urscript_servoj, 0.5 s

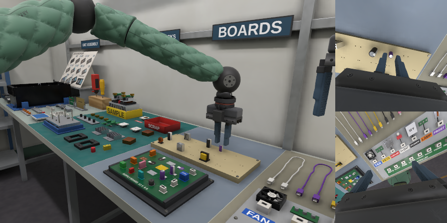R joints 106 27 -87 98 -75 98 -107, 740 8 231, 0 0 -100, 0 -100 0, 110. L joints -52 136 36 93 117 -65 47, 835 392 43, 0 0 -100, 28 -96 0, 24. Torso joints 467. Camera 332 -116 308, 48 85 -23, 87 -49 1
servoj([1.8521, 0.4706, -1.5127, 1.7156, -1.3012, 1.7128, -1.8698]) # right
rq_move(0) # right
servoj([-0.9123, 2.3811, 0.6347, 1.6253, 2.0474, -1.1365, 0.8263]) # left
rq_move(200) # left
set_torso([0.467])

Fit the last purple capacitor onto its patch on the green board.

servoj([-0.9308, 2.3828, 0.6291, 1.6274, 2.0379, -1.1144, 0.8309]) # left
